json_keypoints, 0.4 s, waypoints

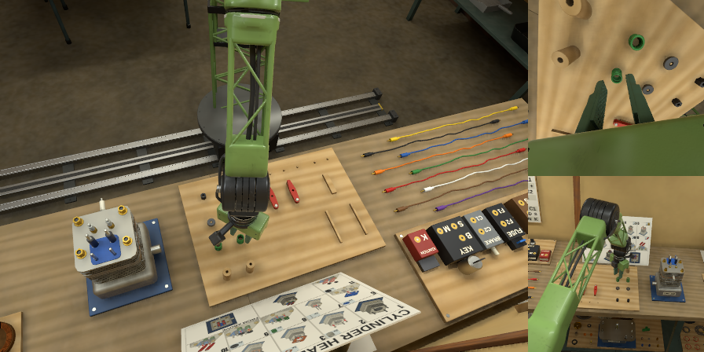R 1016 -14 51, 0 0 -100, -51 -86 0, 32. Base. Camera 1339 -40 864, -53 9 -85, 4 100 9
{"arm": {"points": [1015.6, -14.1, 170.9, 1028.7, 8.3, 50.9, 1002.3, -36.5, 50.9]}, "base": [0.0, 0.0, 0.000]}

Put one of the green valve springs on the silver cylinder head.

{"arm": {"points": [1015.1, -15.8, 140.0, 1028.3, 6.7, 20.0, 1002.0, -38.1, 20.0]}, "base": [0.1, -0.1, 0.000]}
